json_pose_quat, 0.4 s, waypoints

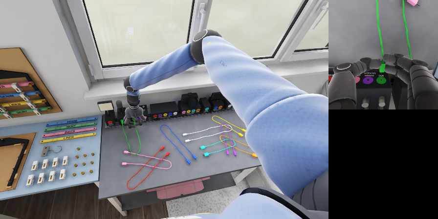R 805 23 56, -5 8 -100, 6 99 8, 3, tips 0 -16 158, 15 8 160, -15 13 160. Base. Head -16 49. Camera 134 42 962, 63 -21 -75, -28 -96 4
{"arm": {"position": [0.805, 0.023, 0.056], "rotation": [0.027, -0.031, -0.998, -0.040], "gripper": 0.003, "thumb": [0.000, -0.016, 0.158], "index": [0.015, 0.008, 0.160], "middle": [-0.015, 0.013, 0.160]}, "base": [0.000, 0.000, 0.000], "head": [-0.284, 0.851]}

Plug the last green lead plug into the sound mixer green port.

{"arm": {"position": [0.823, 0.023, 0.051], "rotation": [0.026, -0.021, -0.999, -0.039], "gripper": 0.000, "thumb": [0.000, -0.002, 0.151], "index": [0.015, -0.004, 0.154], "middle": [-0.015, 0.001, 0.154]}}
